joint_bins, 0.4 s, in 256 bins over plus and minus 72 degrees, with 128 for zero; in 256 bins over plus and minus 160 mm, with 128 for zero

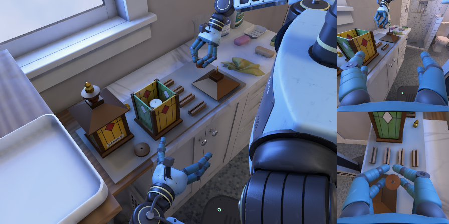R joints 90 105 -107 111 124 -59 12, 372 -367 145, 23 60 -77, 94 -35 1, 4, tips 18 -13 128, 19 7 127, -19 21 130, -19 -22 131. L joints -26 4 5 131 -96 95 -166, 274 54 151, -1 -97 -24, -100 1 0, 112, tips 19 66 131, 19 -66 131, -19 -66 131, -19 66 131. Torso joints 792. Base. Camera 152 367 700, 30 -59 -74, -92 -40 -6

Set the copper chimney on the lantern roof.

130 151 127 139 124 123 127 9 128 128 128 128 128 128 128 128 128 128 128 128 128 128 128 128 128 128 128 255 128 128 128 128 128 128 128 128 128 128 128 128 129 128 128 128
